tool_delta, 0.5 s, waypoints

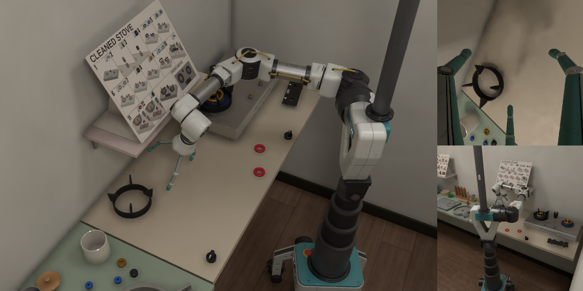R -187 1307 1210, -39 90 21, 80 44 -41, 175, tips 0 -96 200, 83 48 199, -83 48 199. Base. Camera 1434, 0 70 71, 100 0 0

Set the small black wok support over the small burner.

R372485527514500500500i499501500m501500500 B500500500
